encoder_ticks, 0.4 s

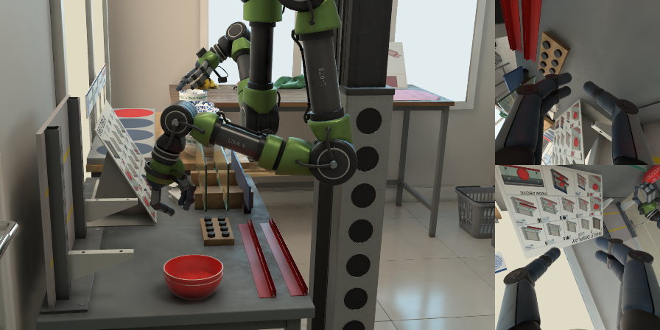R joints 87 -6 139 55 -107 -146, 274 -433 286, 64 55 -53, -46 83 31, 52, tips 0 -35 145, 12 34 147, -12 34 147. L joints -15 -19 127 -1 -87 -135, 330 91 78, -25 -39 -89, 86 34 -39, 18, tips 0 18 145, 12 -17 147, -12 -17 147. Torso joints 656. Base. Camera 395 1522 591, -15 -95 -28, -99 15 2
3032,1983,3625,2672,828,383,52,0,-35,145,12,34,147,-12,34,147,1878,1837,3493,2041,1062,508,18,0,18,145,12,-17,147,-12,-17,147,656,0,0,2048

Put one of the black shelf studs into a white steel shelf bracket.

3032,1983,3625,2672,828,384,52,0,-35,145,12,34,147,-12,34,147,1551,1802,3490,1824,1116,646,17,0,18,145,12,-17,146,-12,-17,146,656,0,0,2048
